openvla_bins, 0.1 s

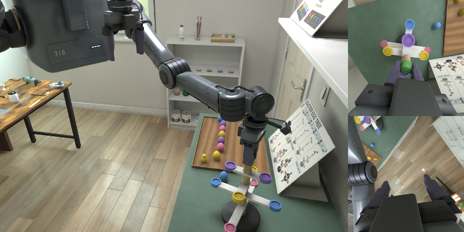R -149 -195 808, 1 88 48, -76 32 -56, 94. L 248 138 856, 2 88 48, 56 -40 72, 32. Base. Camera 816, -1 -88 -48

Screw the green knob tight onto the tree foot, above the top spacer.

128 128 128 128 128 128 255 128 128 128 128 158 144 46 128 128 128
